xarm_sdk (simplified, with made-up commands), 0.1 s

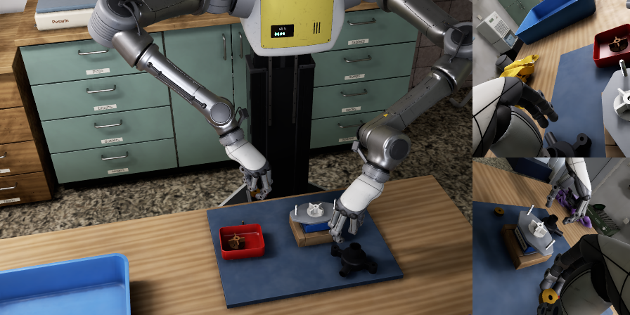R 533 -193 125, 0 0 -100, 78 63 0, 16, tips 16 34 133, 26 64 135, 6 68 135, -11 47 60. L 700 5 110, -1 1 -100, -58 82 1, 54, tips 13 -16 134, 26 -85 136, 7 -86 135, -11 -43 71. Base. Camera 1642 -366 1061, -80 9 -59, 13 99 -3
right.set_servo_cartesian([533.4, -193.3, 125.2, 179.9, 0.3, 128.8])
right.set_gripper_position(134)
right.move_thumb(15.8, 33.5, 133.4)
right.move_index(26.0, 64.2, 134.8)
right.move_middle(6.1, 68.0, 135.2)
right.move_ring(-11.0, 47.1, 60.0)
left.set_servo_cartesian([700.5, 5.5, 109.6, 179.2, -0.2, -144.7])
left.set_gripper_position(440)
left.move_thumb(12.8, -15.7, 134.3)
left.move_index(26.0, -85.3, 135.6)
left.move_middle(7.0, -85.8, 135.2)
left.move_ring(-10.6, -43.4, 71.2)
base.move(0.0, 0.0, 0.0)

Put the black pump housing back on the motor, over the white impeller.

right.set_servo_cartesian([533.3, -193.8, 125.2, 179.9, 0.2, 128.8])
right.set_gripper_position(12)
right.move_thumb(14.8, 59.5, 123.4)
right.move_index(23.8, 53.2, 130.8)
right.move_middle(5.8, 52.1, 128.1)
left.set_servo_cartesian([728.0, 19.4, 99.4, 179.7, 0.1, -155.2])
left.move_thumb(13.2, -15.8, 134.4)
left.move_index(26.0, -85.4, 135.6)
left.move_middle(7.0, -86.2, 135.7)
left.move_ring(-10.6, -43.9, 71.2)
